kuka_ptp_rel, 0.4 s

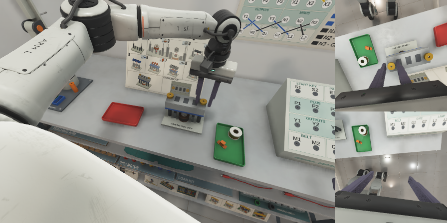R joints 121 64 -100 123 -69 98 -121, 350 -267 254, 0 0 -100, 0 -100 0, 128. L joints 97 21 -100 74 -82 85 -121, 544 109 142, 0 0 -100, -12 99 0, 37. Torso joints 347. Base. Head 29 49. Camera 138 38 532, 57 32 -76, 49 -87 0

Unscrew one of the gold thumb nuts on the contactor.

R: PTP_REL {A1 0.05, A2 -0.02, A3 0.04, A4 -0.06, A5 0.07, A6 0.07, A7 -0.03}
L: PTP_REL {A1 -0.14, A2 0.23, A3 0.34, A4 0.03, A5 -0.05, A6 -0.07, A7 -35.80}
L: GRIP(0.0)
